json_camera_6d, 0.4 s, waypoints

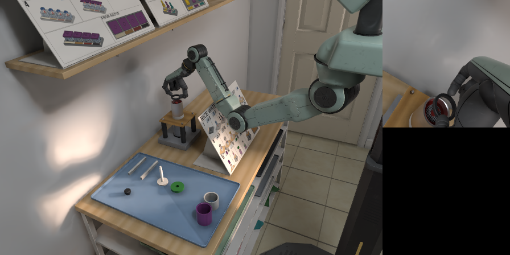R -74 -149 1427, 6 84 53, -83 -26 49, 24, tips 22 26 129, 22 86 131, 8 53 79, -13 50 69. Base. Camera 877, -6 -84 -53
{"arm": {"position": [-0.074, -0.149, 1.427], "rotation": [-0.552, 0.471, -0.688, -0.832, -0.256, 0.492], "gripper": 0.024, "thumb": [0.022, 0.026, 0.129], "index": [0.022, 0.086, 0.131], "middle": [0.008, 0.053, 0.079], "ring": [-0.013, 0.050, 0.069]}, "base": [0.000, 0.000, 0.000]}

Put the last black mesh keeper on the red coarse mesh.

{"arm": {"position": [-0.072, -0.134, 1.432], "rotation": [-0.552, 0.471, -0.688, -0.832, -0.256, 0.492], "gripper": 0.009, "thumb": [0.022, 0.030, 0.128], "index": [0.023, 0.081, 0.129], "middle": [0.008, 0.052, 0.079], "ring": [-0.013, 0.050, 0.070]}, "base": [0.000, 0.000, 0.000]}
